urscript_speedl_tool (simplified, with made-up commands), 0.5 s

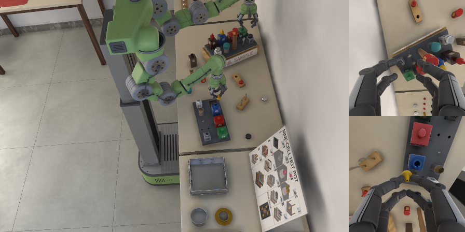R 81 1461 1159, 1 100 1, -94 1 -34, 9, tips 18 -11 147, 18 15 147, -18 4 146, -18 -7 146. L 290 1327 1564, 0 100 0, -100 0 8, 42, tips 18 29 147, 18 -29 147, -18 -29 147, -18 29 147. Base. Camera 1612, -9 82 57, 99 11 0

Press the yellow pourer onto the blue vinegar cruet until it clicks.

right: speedl(in_tool([0.042, 0.043, -0.006, 0.00, 0.00, 0.10]), a=5)
right: rq_move(255)
right: set_thumb([0.000, 0.000, 0.000])
right: set_index([0.000, 0.000, 0.000])
right: set_middle([0.000, 0.000, 0.000])
right: set_ring([0.000, 0.000, 0.000])
left: speedl(in_tool([0.000, 0.000, 0.000, 0.00, 0.00, 0.00]), a=5)
left: rq_move(169)
left: set_thumb([0.000, 0.000, 0.000])
left: set_index([0.000, 0.000, 0.000])
left: set_middle([0.000, 0.000, 0.000])
left: set_ring([0.000, 0.000, 0.000])
set_base([0.000, 0.000, 0.000])
